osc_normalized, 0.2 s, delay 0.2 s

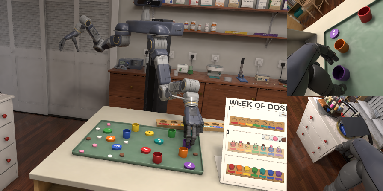R 420 -369 1101, 0 0 -100, 97 -26 0, 96, tips 15 -12 123, 21 106 124, 4 106 125, -13 107 122, -28 104 102. L 285 725 844, 0 0 -100, -52 -86 0, 55, tips 15 -12 124, 23 -82 126, 7 -82 125, -10 -40 66, -21 -39 59. Base. Camera 1013 1368 1290, -57 -77 -27, -81 58 7

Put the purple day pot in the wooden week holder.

[0.000, 0.000, 0.000, 0.000, 0.000, 0.000, -1.00, 0.000, 0.000, 0.000, 0.000, 0.000, 0.000, 0.000, 0.000, 0.000, 0.000, 0.000, 0.000, 0.000, 0.000, 0.000, 0.000, 0.000, 0.000, 0.000, 0.000, 0.000, -0.16, 0.000, 0.000, 0.000, 0.000, 0.000, 0.000, 0.000, 0.000, 0.000, 0.000, 0.000, 0.000, 0.000, 0.000, 0.000, 0.000, 0.000, 0.000]
